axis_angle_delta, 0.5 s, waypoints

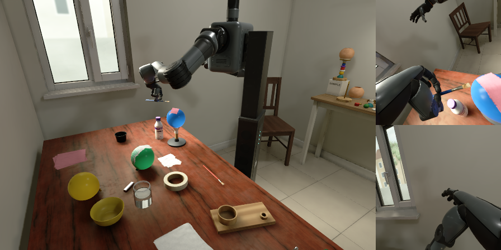R 533 -318 402, 67 48 -56, 72 -61 34, 96, tips 17 -36 107, 32 130 106, 6 131 107, -20 131 104. L 420 205 263, -4 0 -100, -37 93 1, 0, tips 17 -37 107, 24 -53 109, 6 -45 64, -14 -43 57. Base. Camera -357 1213 648, 45 -80 -40, -87 -49 -1

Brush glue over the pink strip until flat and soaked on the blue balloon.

right position: 0.1 0.1 0.0; rotation: -0.29 -0.50 0.81 0.2; thumb: 0.0 -0.1 -0.2; index: 0.0 -0.1 0.0; middle: 0.0 0.0 0.0; ring: 0.0 0.1 0.0
left position: 1.6 1.4 -0.9; rotation: 0.44 -0.12 0.89 8.5; gripper: 0.0; thumb: 0.1 -0.4 -0.1; index: 0.0 0.4 -0.2; middle: 0.0 0.0 0.0; ring: 0.0 0.1 0.0
base: 0.0 0.0 0.0
